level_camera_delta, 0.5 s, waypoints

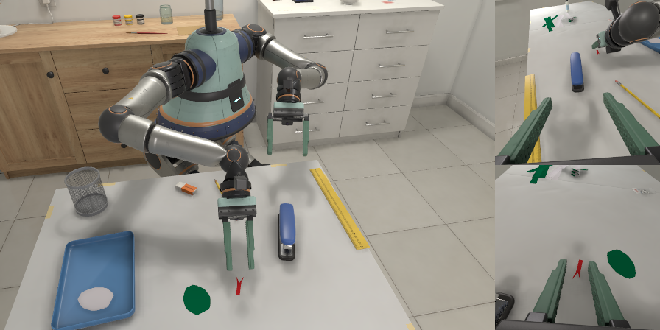R -16 613 483, 7 58 -81, -100 0 -9, 33. L 104 538 789, -7 49 -87, -100 -1 7, 80. Camera 657, 0 60 80, 100 0 0

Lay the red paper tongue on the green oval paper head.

R500527479500504500491 L500500500
